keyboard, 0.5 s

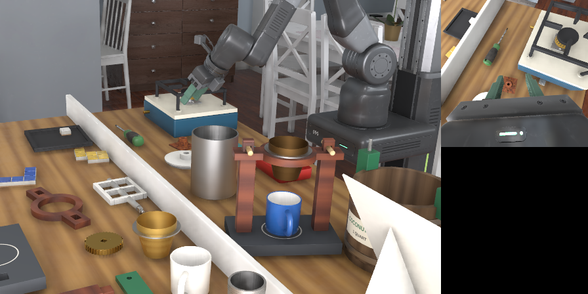R -65 481 1706, -51 79 35, 56 -1 83, 48. Base. Camera 1403, 1 34 94, 100 -4 0

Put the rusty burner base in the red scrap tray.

> a3 f38 s26 q5 z3
